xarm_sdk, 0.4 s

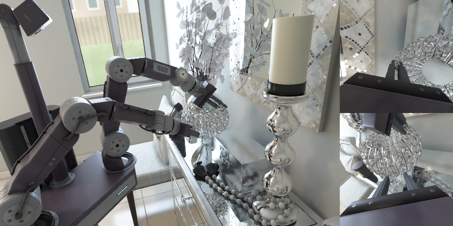R 293 419 218, 11 82 -57, 99 -13 0, 47. L 383 580 290, 56 51 -66, -56 -35 -75, 10. Camera 698 -363 672, -50 78 -37, 86 51 -10
right.set_servo_cartesian([293.3, 419.5, 218.3, 180.0, -55.3, 82.5])
right.set_gripper_position(359)
left.set_servo_cartesian([382.9, 579.8, 290.3, -131.2, 5.3, -52.2])
left.set_gripper_position(78)

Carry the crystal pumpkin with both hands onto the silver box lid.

right.set_servo_cartesian([364.6, 409.3, 225.6, 179.5, -55.6, 76.5])
right.set_gripper_position(358)
left.set_servo_cartesian([474.4, 557.0, 296.4, -131.8, 4.8, -58.7])
left.set_gripper_position(0)
